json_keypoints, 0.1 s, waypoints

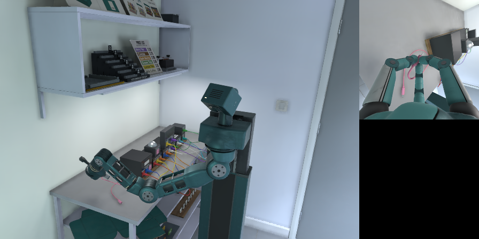R 124 -607 969, -72 -29 -63, -62 69 38, 7, tips 0 -12 152, 7 4 150, -12 7 153. Base. Camera 1093 249 1671, -88 -38 -30, -41 91 4
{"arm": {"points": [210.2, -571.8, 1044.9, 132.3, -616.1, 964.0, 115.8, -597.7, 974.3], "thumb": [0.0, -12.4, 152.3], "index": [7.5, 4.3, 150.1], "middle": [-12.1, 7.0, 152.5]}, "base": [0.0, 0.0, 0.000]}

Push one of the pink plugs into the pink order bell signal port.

{"arm": {"points": [209.8, -570.9, 1046.9, 129.3, -612.0, 967.2, 117.1, -598.2, 975.0], "thumb": [0.0, -8.6, 150.8], "index": [7.3, 4.2, 150.2], "middle": [-6.9, 4.1, 149.8]}, "base": [-0.3, 0.0, 0.000]}
